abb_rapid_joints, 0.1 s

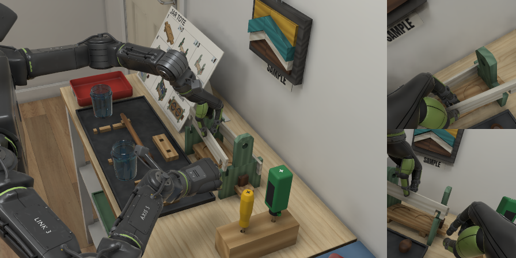R joints 78 68 -91 125 21 -34 90, 504 -161 131, 34 45 -83, 90 9 42, 0, tips 15 37 124, 16 57 125, 6 43 74, -10 40 66, -21 39 60. L joints 83 18 -75 85 55 -84 75, 576 7 150, -8 -19 -98, -99 -12 10, 3, tips 14 -37 124, 24 -53 126, 6 -55 125, -10 -42 56, -22 -42 51. Torso joints 380. Base. Camera 167 -993 916, 28 77 -57, 94 -33 2
T_ROB_R: MoveAbsJ [77.5,67.7,-91.1,125.0,21.0,-34.2,90.3], vmax, fine, tool0;
T_ROB_R: g_MoveTo 0.0;
T_ROB_R: Set_thumb [14.9,37.1,124.3];
T_ROB_R: Set_index [16.1,57.0,125.2];
T_ROB_R: Set_middle [6.4,43.2,74.2];
T_ROB_R: Set_ring [-9.8,40.1,66.1];
T_ROB_R: Set_little [-21.5,39.1,59.9];
T_ROB_L: MoveAbsJ [83.5,18.1,-74.5,85.3,55.3,-84.2,74.6], vmax, fine, tool0;
T_ROB_L: g_MoveTo 2.5;
T_ROB_L: Set_thumb [14.1,-36.6,124.3];
T_ROB_L: Set_index [23.8,-53.2,126.3];
T_ROB_L: Set_middle [6.0,-55.0,125.2];
T_ROB_L: Set_ring [-10.3,-42.1,56.0];
T_ROB_L: Set_little [-21.9,-41.6,50.9];
Set_torso [379.5];
Set_base [0.0,0.0,0.0];

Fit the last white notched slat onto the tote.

T_ROB_R: Set_thumb [14.5,36.3,124.7];
T_ROB_R: Set_index [16.0,57.2,125.2];
T_ROB_R: Set_middle [5.6,43.1,74.2];
T_ROB_R: Set_ring [-9.9,40.5,66.6];
T_ROB_R: Set_little [-21.3,39.2,59.9];
T_ROB_L: MoveAbsJ [83.1,18.2,-75.1,86.8,53.2,-84.4,77.0], vmax, fine, tool0;
T_ROB_L: g_MoveTo 0.0;
T_ROB_L: Set_thumb [16.9,-57.2,115.6];
T_ROB_L: Set_index [20.7,-40.8,121.4];
T_ROB_L: Set_middle [5.4,-45.6,120.3];
T_ROB_L: Set_ring [-10.6,-42.3,55.8];
T_ROB_L: Set_little [-21.2,-40.7,51.3];
